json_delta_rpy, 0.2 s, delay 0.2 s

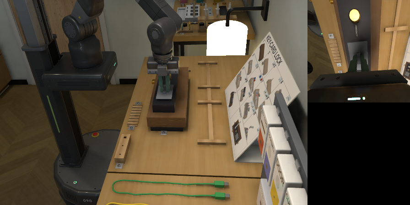R 460 -298 120, 0 0 -100, 100 0 0, 11. Camera 584 -1263 721, -14 81 -56, 99 12 -8

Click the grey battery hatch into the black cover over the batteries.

{"arm": {"position": {"x": -0.2, "y": 0.3, "z": -3.3}, "grip": 0.00}}
